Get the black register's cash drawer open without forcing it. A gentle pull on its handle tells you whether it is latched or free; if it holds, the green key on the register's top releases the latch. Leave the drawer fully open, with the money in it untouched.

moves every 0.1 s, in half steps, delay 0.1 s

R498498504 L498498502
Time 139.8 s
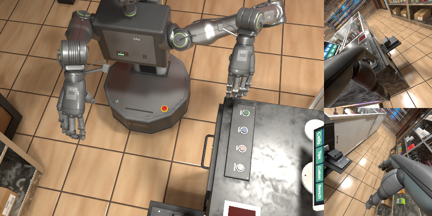C561 R418746379500600500478500402114t518487647i525624648m505625649r485625645l467623622e396755455 L551770427500600500522500598114t518513647i525376648m505376649r485375645l467377622e601764506

L502494498496500500500t500497501i500504501m500504500r500504500l500503501
L509490489492500501500t500493501i500507501m500507500r500507500l500505503
L518478473484500501500t500490501i500510501m500510500r500510500l500507504e516552441
L530460450474500502500t500489500i500510500m500511500r500510500l500506503
L537444433466498503500t500490500i500510500m500511500r500511500l500506503e507548433
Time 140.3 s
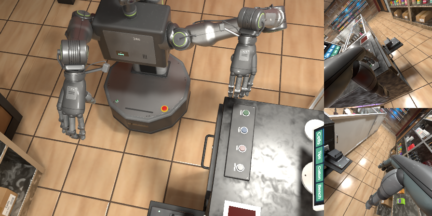C561 R418746379500600500478500402114t518487647i525624648m505625649r485625645l467623622e396755455 L553767423499600493522507597098t518502648i525387650m505386649r485385645l467385626e602770500

L539432425462496505500t500490500i500510500m500511500r500511500l500505502e501558408
L536426423462492507500t500489500i500510500m500511500r500511500l500506502e493564384
R498500502 L530420420463490509500t500489500i500510500m500511500r500511500l500509502e478558367
L526412418465488511500t500490500i500510500m500511500r500511500l500510501e464544364
L522402418467484513500t500490500i500510500m500511500r500511500l500510500
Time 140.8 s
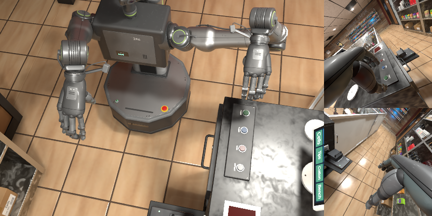C561 R418746379500600500478500402114t518487647i525624648m505625649r485625645l467623622e396755455 L560752406494595468516532593065t518486648i525403650m505403649r485403645l467398630e600780479

L520394416467482515500t500492500i500504500m500505500r500505500l500510500
L516388415469478516500t500498500i500504500m500504500r500504500l500505500
L512384413473476516500t500498500l500504500
L505382411477470516500t500498499i500505499
L497382410481466515500t500500499i500501500l500501500
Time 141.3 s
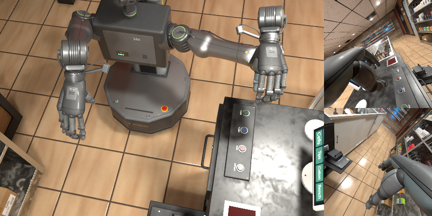C561 R418746379500600500478500402114t518487647i525624648m505625649r485625645l467623622e396755455 L564731387489586450498550586050t518479648i525411650m505411649r485410645l467407630e584778453

L485390413487462513500t500499500
L474400416493458509500i500499500
L462418423496454502500
L454436427500450494500
L447456434503448488500
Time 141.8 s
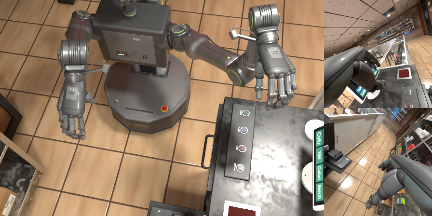C561 R418746379500600500478500402114t518487647i525624648m505625649r485625645l467623622e396755455 L561714372496583444475553581049t518478648i525411649m505411649r485410645l467407630e562767438

L444474442505448484500
L438490450504448480500
L437502457502448476500
L435514461502450474500
L433524465502452472500
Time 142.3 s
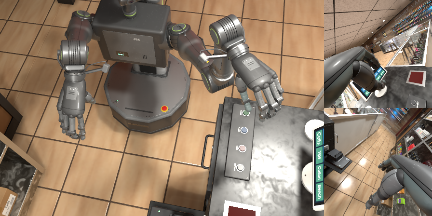C561 R418746379500600500478500402114t518487647i525624648m505625649r485625645l467623622e396755455 L550711360526583451453556568049t518478648i525411649m505411649r485410645l467407630e531761426

L432536469500452472500
L428546473498452470500
L426558477496454470500
L424570482496454470500
L425580486494454470500
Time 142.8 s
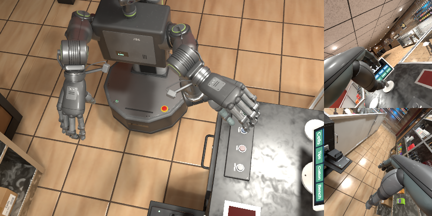C561 R418746379500600500478500402114t518487647i525624648m505625649r485625645l467623622e396755455 L538719355555574462445566551049t518478648i525411649m505411649r485410645l467407630e510774417

L423594490494454470500
L425604496492456471500
L426616502490458471500
L430626507488458471500
L435632513488460471500
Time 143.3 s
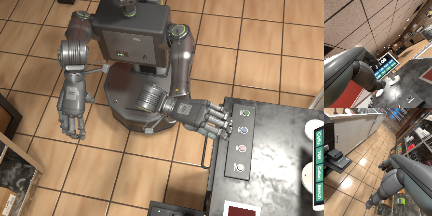C561 R418746379500600500478500402114t518487647i525624648m505625649r485625645l467623622e396755455 L526737354575561475447578532049t518478648i525411649m505411649r485410645l467407630e497794412

L441638518488460471500
L447642522488462471500
L452644526488464469500
L456646529487466467500
L460648531487468465500
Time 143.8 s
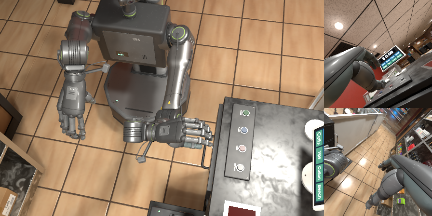C561 R418746379500600500478500402114t518487647i525624648m505625649r485625645l467623622e396755455 L516763358590543491458590512049t518478648i525411649m505411649r485410645l467407630e487825413

L464648533487470463500
L468648532489474461500
L470648532491476459500
L474646530493480454500
L476644526494482452500
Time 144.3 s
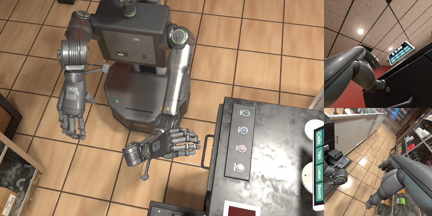C561 R418746379500600500478500402114t518487647i525624648m505625649r485625645l467623622e396755455 L509793366599516507484599498049t518478648i525411649m505411649r485410645l467407630e484860425

L480638522496486452500
L483626517499490456500
L487604513499494462500
L491576509502498472500
L494548504501498482500
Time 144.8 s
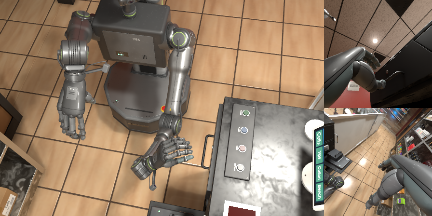C561 R418746379500600500478500402114t518487647i525624648m505625649r485625645l467623622e396755455 L506814369599489513511599495049t518478648i525411649m505411649r485410645l467407630e487876434

hold
hold
hold
L500500504500500500500
hold
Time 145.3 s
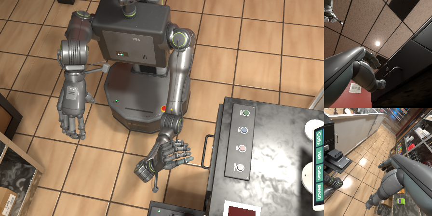C561 R418746379500600500478500402114t518487647i525624648m505625649r485625645l467623622e396755455 L505818369598484513517598496049t518478648i525411649m505411649r485410645l467407630e488880437

hold
L498496502
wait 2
L498494502
L498494504
hold
L498494504
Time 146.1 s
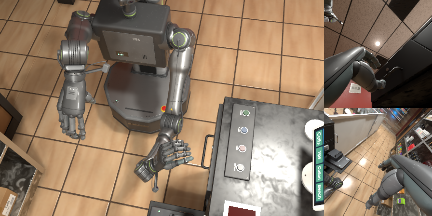C561 R418746379500600500478500402114t518487647i525624648m505625649r485625645l467623622e396755455 L505818369598484513517598496049t518478648i525411649m505411649r485410645l467407630e488880437

L498496502
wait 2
L512494505t500497500i500502500m500502500r500503500l500503500
L527492506t500495500i500505500m500505500r500505500l500505500
L549488510i500505500m500505500r500505500l500505500
L565484511t500495500i500505500m500505500r500505500l500505500
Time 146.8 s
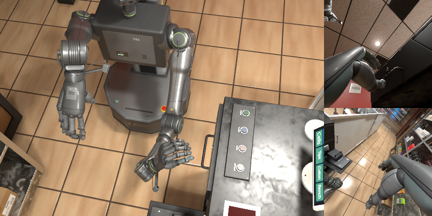C561 R418746379500600500478500402114t518487647i525624648m505625649r485625645l467623622e396755455 L507817369598484513517599496043t518475648i525414649m505414649r485414645l468411630e491881437

L571484513t500496500i500505500m500505500r500505500l500505500
L567484513t500496500i500505500m500505500r500505500l500505500
L551486510t500496500i500505500m500505500r500505500l500505500
L535490509t499495500i500505500m500505500r500505500l500505500
L518494505t499495500i500505500m500505500r500505500l500505500
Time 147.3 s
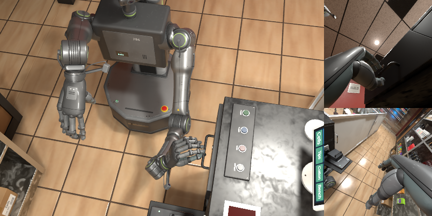C561 R418746379500600500478500402114t518487647i525624648m505625649r485625645l467623622e396755455 L519815371598484513517599496031t518469648i525421649m505421649r485421645l468418630e499883438

L508496503t500495500i500505500m500505500r500505500l500505500
Lt500495500i500505500m500505500r500505500l500505500
Lt500495500i500505500m500505500r500505500l500505500
Lt500495500i500505500m500505500r500505500l500505500
Lt500495500i500506500m500505500r500505500l500505500
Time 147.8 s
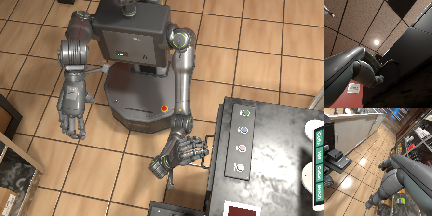C561 R418746379500600500478500402114t518487647i525624648m505625649r485625645l467623622e396755455 L522815371598484513517598496015t518462648i525429649m505429649r485429645l468426630e502884438

Lt500495500i500506500m500505500r500505500l500505500
Lt500495500i500506500m500501500r500505500l500505500
Lt500495500i500505500r500505500l500505500
L500498502t500498499i500502499m500502499r500501500l500505500
Lt501485494i499508496m500507497r500503499l500505500
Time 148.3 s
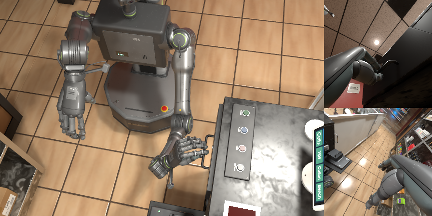C561 R418746379500600500478500402114t518487647i525624648m505625649r485625645l467623622e396755455 L522815371598484513517598496004t518456649i525436650m505432650r485435645l467434630e502884438

Lt503471487i499516492m500511495r501505498
Lt505462481i498520490m501513494r501507497
Lt504464482i498519491
Li496517492
hold
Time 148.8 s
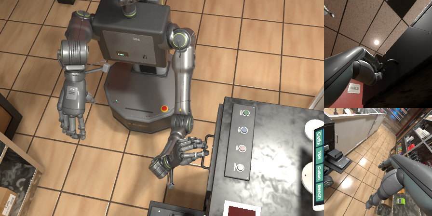C561 R419746379500600500478500402114t518487647i525624648m505625649r485625645l467623622e396755455 L522815371598484514517598496000t519453647i533441647m505434649r485436645l468439630e502884438

hold
L492498503t504465482
L488498503
L484498503i491517492
L484498503
L498496502500500500500
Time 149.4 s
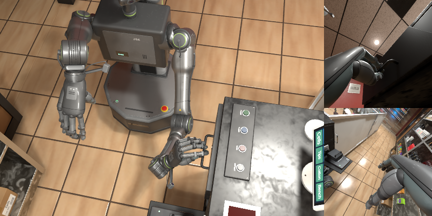C561 R419746379500600500478500402114t518487647i525624648m505625649r485625645l467623622e396755455 L522815371598484514517599497000t519453647i526439648m506434649r485435645l468439630e501883438

Lt505465482i500518491r501507497
hold
L496498504
hold
hold
L494498504498504500500t505468485i503517493m500510495
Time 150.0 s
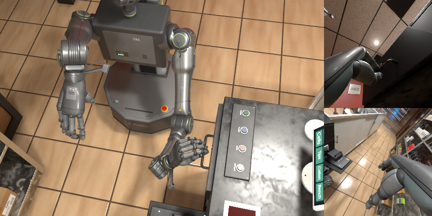C561 R418746379500600500478500402114t518487647i525624648m505625649r485625645l467623622e396755455 L522815371598484514517599498000t518452647i520438648m506435649r485436644l468439630e502883438

L492498503t502484494i502509497m500505498r501503499
L490498503t499500500i499500500m500501500r500501500
L488498501t499500500i498500500m501500500r500499500l500499500
L488500501t500500499i499500499m500499499
L486500501t500499499i499500499r500499500l500498500
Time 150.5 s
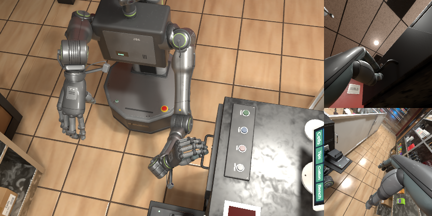C561 R418746379500600500478500402114t518487647i525624648m505625649r485625645l467623622e396755455 L521815371598484513517599497004t518455648i520435649m506432650r485434645l468438630e501884438

L484500501t500500499i499500499m500499499r500498500l500498500
L480500501t500504499i499496499m500496499r500494500l500494500
L476500500t500508500i502492499m500494499r500490500l500492500
L468502498t500513500i504488499m500491499r500490500l500485500
L464500497t500513501i503487501m500490500r500489500
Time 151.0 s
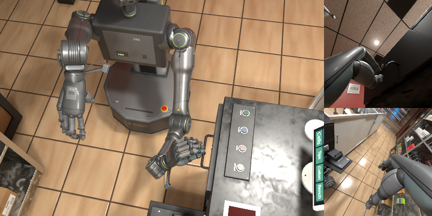C561 R418746379500600500478500402114t518487647i525624648m505625649r485625645l467623622e396755455 L518815371598484513517599497016t518461647i521429648m505426649r485427645l468431630e499883438

R498498504 L468492496498500504500t500511500i503488501m500489500r500488500l499485500
L476476496499502510500t500510501i502489501m499489501r500488500l500487500
L479446490498504522500l500488500
L479420484499508534500i501496500
L480396475499510542500t500501500m500499500
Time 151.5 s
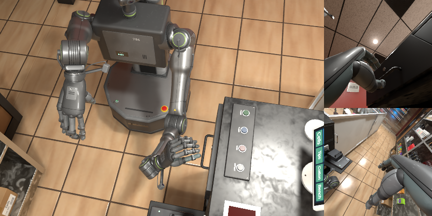C561 R418746379500600500478500402114t518487647i525624648m505625649r485625645l467623622e396755455 L513810369599493511507600496049t518478648i525411649m504411649r485410645l468408630e492877434

L484380469502514548500
L493370462504516548500
L501364458508518548500
L513360457509520545500
L523356460511522543500
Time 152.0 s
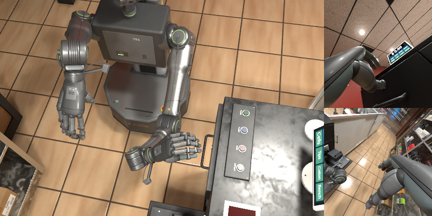C561 R418746379500600500478500402114t518487647i525624648m505625649r485625645l467623622e396755455 L512788361597525503475597500049t518478648i525411649m505411649r485410645l468408630e485851421

L533356463511524541500
L544356467511524539500
L552358470513526539500
L562360475513526539500
L571366483513528539500
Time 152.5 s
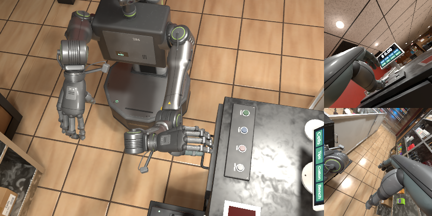C561 R418746379500600500478500402114t518487647i525624648m505625649r485625645l467623622e396755455 L519762352586550492451586514049t518478648i525411649m505411649r485410645l468408630e488819412

L577372490513530537500
L584380496513532537500
L588388501511534537500
L593396507509536537500
L595406515509536537500
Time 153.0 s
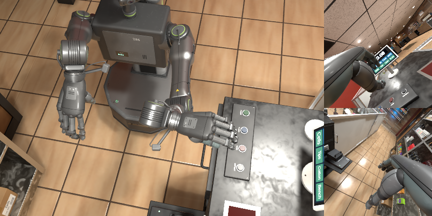C561 R418746379500600500478500402114t518487647i525624648m505625649r485625645l467623622e396755455 L533742350570570483437571531049t518478648i525411649m505411649r485410645l468408630e498795412

L596418519507538538500
L596428523505538536500
L592440527503540536500
L593448531501540534500
L589456533498540532500
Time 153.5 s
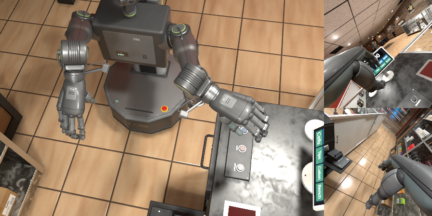C561 R418746379500600500478500402114t518487647i525624648m505625649r485625645l467623622e396755455 L550728352545585473432552552049t518478648i525411649m505411649r485410645l468408630e516772418

L589464535496540532500
L585474538492542531500
L583484542490542531500
L582494546486544529500
L580506550484542525500
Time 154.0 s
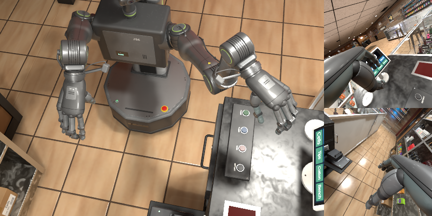C561 R418746379500600500478500402114t518487647i525624648m505625649r485625645l467623622e396755455 L567723359514591461441539570049t518478648i525411649m505411649r485410645l468408630e542762429

L568526557479538518500
L557548562479532510500
L535568564482524501500
L511584561487514493500
L488594559493508486500
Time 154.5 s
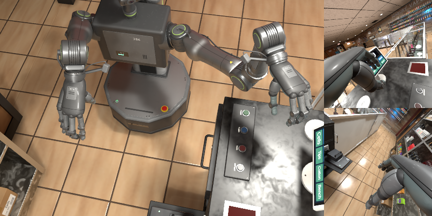C561 R418746379500600500478500402114t518487647i525624648m505625649r485625645l467623622e396755455 L577730367500586449452545576049t518478648i525411649m505411649r485410645l468408630e566774437

L470604560497502482500
L458610561498498478500
L451616566500496476500
L445618570502494476500
L445612572504494476500
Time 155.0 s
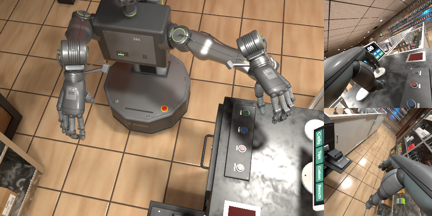C561 R418746379500600500478500402114t518487647i525624648m505625649r485625645l467623622e396755455 L572751379512583446459554573049t518478648i525411649m505411649r485410645l468408630e589791454

L447602568504494478500
L458580557505496484500
L469558542503498490500
L482534527504500494500
hold
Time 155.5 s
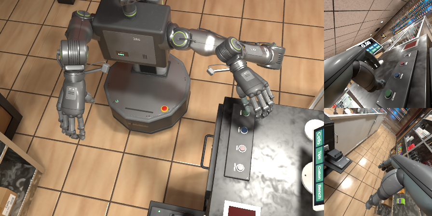C561 R418746379500600500478500402114t518487647i525624648m505625649r485625645l467623622e396755455 L564769390525581447464559572049t518478648i525411649m505411649r485410645l468408630e601792473

hold
hold
hold
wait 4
L498498504
hold
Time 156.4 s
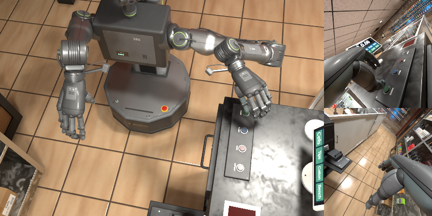C561 R418746379500600500478500402114t518487647i525624648m505625649r485625645l467623622e396755455 L564770391526581448464558573049t518478648i525411649m505411649r485410645l468408630e601791474

hold
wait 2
L500500504500498500500
L500506506500496500500
L498510506500494500500
L498512506
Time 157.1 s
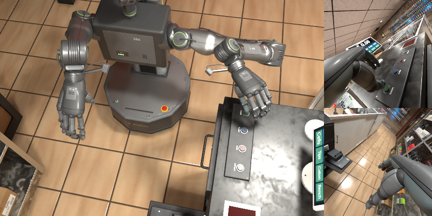C561 R418746379500600500478500402114t518487647i525624648m505625649r485625645l467623622e396755455 L564770391526581448463558573049t518478648i525411649m505411649r485410645l468408630e601791474

L498512504
L498508504
L498508504
L498508502
L498510502
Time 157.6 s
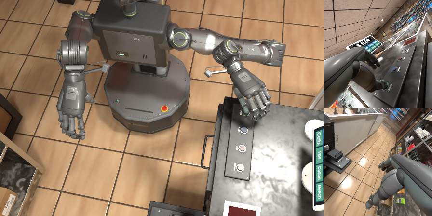C561 R418746379500600500478500402114t518487647i525624648m505625649r485625645l467623622e396755455 L564773392527581449462558572048t518477648i525411649m505411649r485410645l468408630e602791475

L498512502
L498514500
L500496500t500504501
Lt500507501
Lt500509501
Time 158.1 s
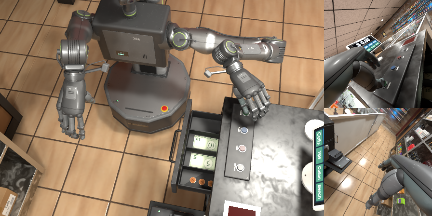C561 R418746379500600500478500402114t518487647i525624648m505625649r485625645l467623622e396755455 L564774392527582449462558572045t518473647i525411649m505411649r485410645l468408630e602791476

hold
Lt500507501
hold
R498500504498498498500t500503501i500497501m500497500r500497500l500498501 Lt500507501
R504506502498494496500t500506501i500494501m500494500r500494500l500496502
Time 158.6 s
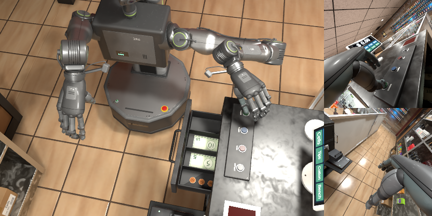C561 R418746379500600500478500402114t518487647i525624648m505625649r485625645l467623622e396755455 L564773392527582449462558572048t518477648i525411649m505411649r485410645l468408630e602791476

R512516501494488494500t500509501i500491501m500491500r500491500l500493503 L496498500t499507500
R524530498489478489500t500510500i500490500m500490500r500490500l500494503 L496494500
R534544497485470485500t500510500i500490500m500489500r500489500 L496484502
R538554499481462481500t500510500i500490500m500489500r500489500l501495502 L498470504498500498500
R540556501480460479500t500511500i500490500m500489500r500489500l501493503 L496458506494500496500
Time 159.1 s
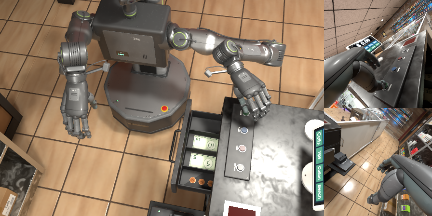C561 R422750378504600495488495401094t518500648i525611650m505612649r485612645l467615626e392764450 L564772392527582449462558572051t518480648i525411649m505411649r485410645l468408630e601792474

R542558501478458480500t500511500i500490500m500489500r500489500l500491503 L497448508490500495500t500499500
R544558499478458480500t500511500i500490500m500489500r500489500l500490502 L495446512485500493500t501496500
R544560499478458478500t500510500i500490500m500489500r500489500l500490501 L493444515485500491500t501495500
R546558499480456477500t500509500i500495500m500495500r500495500l500490500 L491446517485500491500
R546558497480456477500t500502500i500495500m500495500r500495500l500495500 L488446521485500491500t500498500
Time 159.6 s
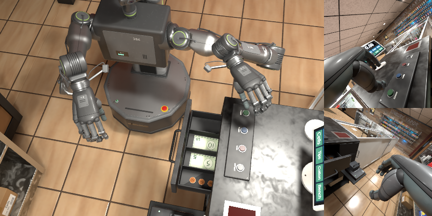C561 R432762377522596482516479404058t518518648i525593650m505593649r485593645l467600630e385792441 L564762393530577443464564568051t518479648i525411649m505411649r485410645l468408630e599792469

R546558497480456477500t500502500l500495500 L486448523485500491500
R546558497478458478500m500499500r500498500l500496500 L484450529483500491500
R546558497478458478500t500510499i500494499m500497500 L484454531485500493500
R546558497478458478500t500501500i500499500m500499500l500499500 L484460531485500493500
R546558497478458478500t499500500 L484468529488500495500
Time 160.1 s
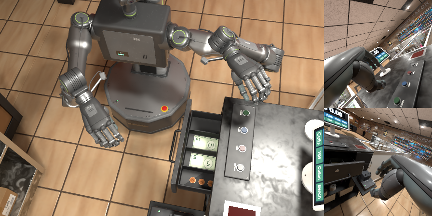C561 R441773376539590478537463414050t518522648i525589650m505590649r485590645l467592630e382808439 L562753397533569436468572561050t518478648i525411649m505411649r485410645l468408630e597790467

R546558495478458478500t500497500 L486476523492500495500
R548558494478458478500i500501500 L489484517494500496500
R548558494478458478500
R550556494478458478500
R548556494478458478500
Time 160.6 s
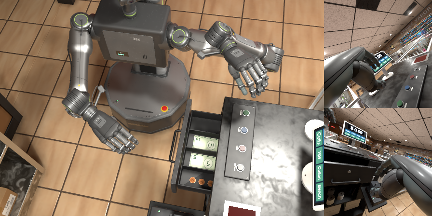C561 R452784374556580479553446434049t518523648i525589650m505589649r485590645l467593630e382826440 L560749401535564432470577557050t518478648i525411649m505411649r485410645l468408630e597789466

R550556494478458478500
R550554494478458478500
R552554494478458478500
R554552496480458477500
R552550496480460479500
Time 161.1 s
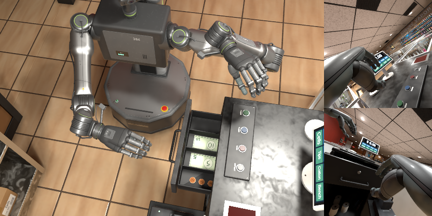C561 R463795373572568487560430461049t518522648i525589650m505589649r485590645l467593630e386836442 L560748401535564432470577557050t518478648i525411649m505411649r485410645l468408630e597789466

R550544496481464481500
R544536499483470483500
R532526500487478487500
R520516501491484491500
R510506503
